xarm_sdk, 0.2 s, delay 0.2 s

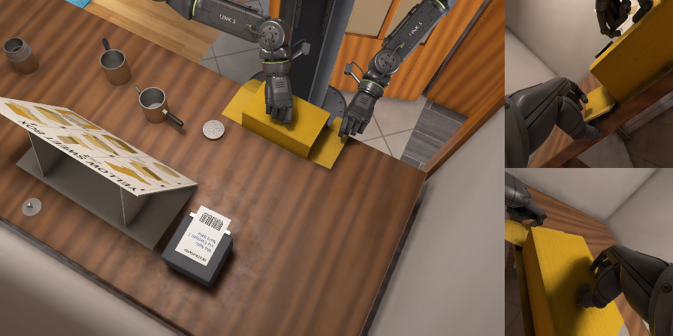R 371 32 849, 11 6 -99, 88 46 12, 15, tips 13 21 90, 14 60 91, 5 36 63, -8 34 56, -17 33 50. L 338 190 797, 49 -9 -87, -85 15 -50, 18, tips 14 -18 91, 14 -60 91, 5 -37 62, -9 -34 56, -18 -33 50. Base. Camera 934 124 1758, -40 -11 -91, -33 94 3
right.set_servo_cartesian([370.7, 31.8, 849.4, 173.1, 0.0, 117.8])
right.set_gripper_position(158)
right.move_thumb(13.4, 20.5, 89.8)
right.move_index(14.1, 59.9, 91.1)
right.move_middle(5.1, 36.4, 62.6)
right.move_ring(-8.4, 34.0, 55.6)
right.move_little(-17.4, 33.0, 49.9)
left.set_servo_cartesian([338.0, 190.0, 796.8, -150.3, -0.2, -100.3])
left.set_gripper_position(187)
left.move_thumb(13.8, -17.9, 90.9)
left.move_index(13.9, -59.9, 91.3)
left.move_middle(5.2, -36.6, 62.3)
left.move_ring(-8.6, -33.9, 55.6)
left.move_little(-18.2, -33.0, 50.3)
base.move(0.0, 0.0, 0.0)

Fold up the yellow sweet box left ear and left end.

right.set_servo_cartesian([369.7, 31.1, 844.8, 173.0, 0.0, 117.7])
right.set_gripper_position(212)
right.move_thumb(15.4, 15.9, 92.9)
right.move_index(14.1, 60.0, 91.2)
right.move_middle(4.4, 36.4, 62.2)
right.move_ring(-8.5, 34.2, 55.5)
right.move_little(-17.0, 33.0, 49.9)
left.set_servo_cartesian([343.2, 191.0, 795.9, -157.9, -0.1, -100.5])
left.set_gripper_position(152)
left.move_thumb(14.5, -19.2, 90.5)
left.move_index(13.9, -54.9, 91.3)
left.move_middle(4.4, -36.7, 62.5)
left.move_ring(-8.7, -33.9, 56.2)
left.move_little(-18.0, -33.1, 50.2)
base.move(0.2, 0.1, 0.0)
